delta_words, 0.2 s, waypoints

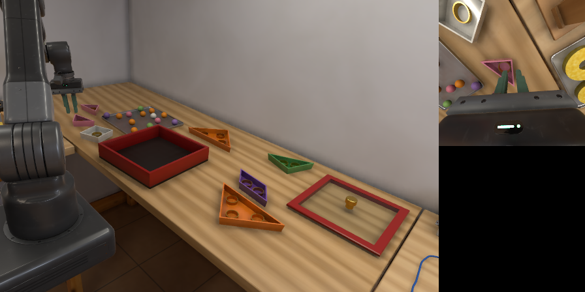R -547 474 1193, 8 100 1, -96 8 -26, 17. Base. Camera 538, 4 44 90, 100 -9 0

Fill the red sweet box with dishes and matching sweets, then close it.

R left 3 down 15 away 3 tipaway 0 B500500500
